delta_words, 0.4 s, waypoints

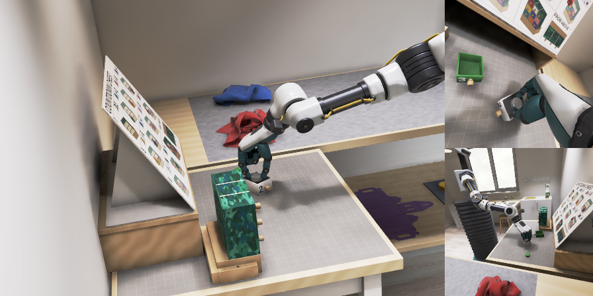R 4 727 1492, 0 100 0, -96 0 28, 12, tips 14 28 124, 15 66 126, 6 44 68, -10 41 61, -21 40 55. Base. Camera 772, -5 40 92, 99 11 0

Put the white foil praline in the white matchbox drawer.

R down 6 away 1 tipaway 0 open 1t500499500i500501500m500500501r500500500l501500501 B500500500
